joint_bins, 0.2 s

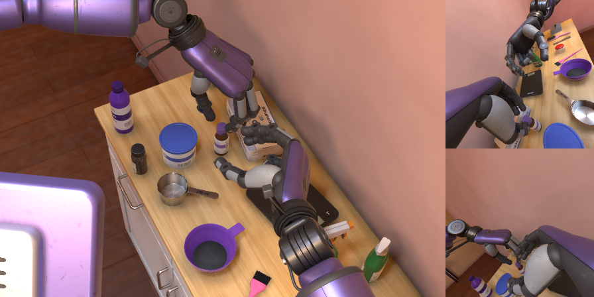R joints 77 17 -80 96 -135 27 -74, 745 284 231, -21 90 -39, 97 22 0, 75, tips 26 31 217, 41 132 219, 11 132 219, -18 70 115, -37 68 104. L joints 113 58 -115 88 125 -51 -43, 817 438 144, 0 0 -100, -50 87 0, 33, tips 27 -53 216, 41 -111 218, 11 -113 218, -18 -71 113, -37 -69 102. Torso joints 398. Camera 183 -345 1388, 37 46 -81, 79 -61 2

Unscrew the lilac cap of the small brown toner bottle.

128 128 128 128 128 128 128 113 128 128 128 128 128 128 128 128 128 128 128 128 128 128 128 125 128 124 128 129 134 125 39 128 123 127 128 131 128 128 130 128 128 128 125 128 128 125 128
